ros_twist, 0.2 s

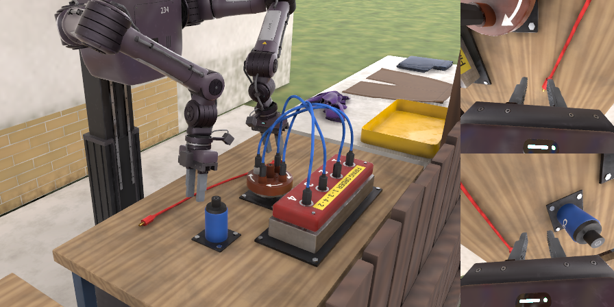R 439 -207 942, 9 -25 -96, 95 -28 16, 36. L 454 169 935, 15 19 -97, -99 9 -13, 36. Base. Camera 1112 -1008 1534, -52 74 -42, 82 58 1

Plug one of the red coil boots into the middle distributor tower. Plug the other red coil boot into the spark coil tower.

right_twist: {linear: {x: -0.138, y: -0.105, z: -0.027}, angular: {x: -0.55, y: 0.31, z: 0.36}}
right_gripper: {position: 0.036}
left_twist: {linear: {x: -0.029, y: 0.050, z: -0.022}, angular: {x: 0.63, y: 0.08, z: -0.27}}
left_gripper: {position: 0.036}
cmd_vel: {linear: {x: 0.000, y: 0.000}, angular: {z: 0.00}}
